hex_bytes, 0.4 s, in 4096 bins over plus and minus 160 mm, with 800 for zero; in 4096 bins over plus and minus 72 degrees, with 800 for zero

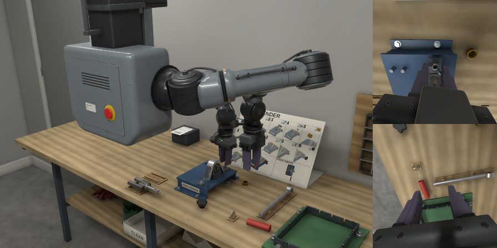R 220 608 1253, 0 100 0, 66 0 75, 52. L 152 731 1540, 0 100 0, 62 0 -78, 27. Base. Camera 818, -1 34 94, 100 3 0

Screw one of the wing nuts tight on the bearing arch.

8008008008008008007318007FD8838037FC56BFF4800800800
